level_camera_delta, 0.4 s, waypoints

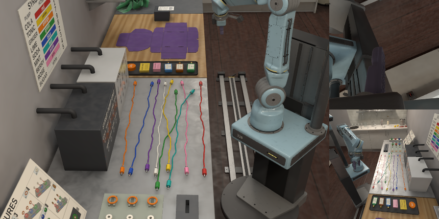R 253 803 1768, 12 95 27, 10 -28 95, 72. Base. Camera 1128, -2 58 81, 100 3 0

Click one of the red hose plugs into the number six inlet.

R449560503515546516500 B500500500
